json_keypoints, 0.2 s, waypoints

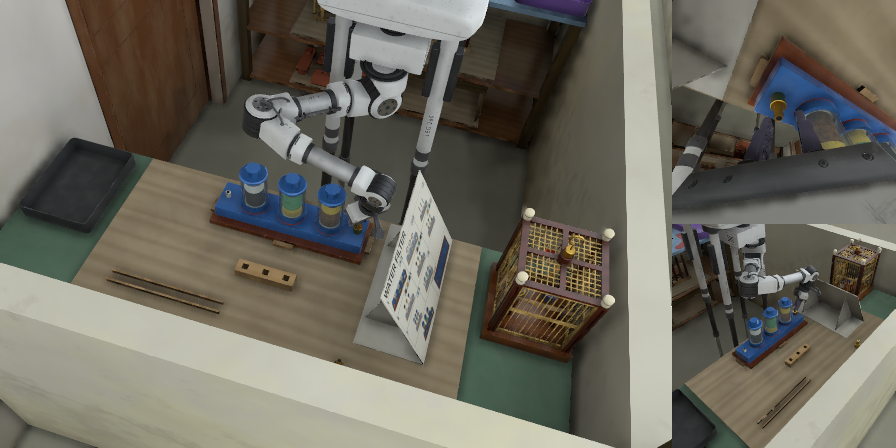R 523 36 136, -24 -23 -94, 71 -70 -1, 32. Base. Camera 1520 170 1446, -59 -12 -80, -28 96 7
{"arm": {"points": [551.5, 63.6, 249.1, 504.0, 54.8, 136.2, 541.2, 17.9, 135.5]}, "base": [0.0, 0.0, 0.000]}

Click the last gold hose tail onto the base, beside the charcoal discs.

{"arm": {"points": [583.7, 52.8, 259.6, 535.5, 54.2, 146.2, 568.5, 8.4, 145.6]}, "base": [-0.1, -0.2, 0.000]}
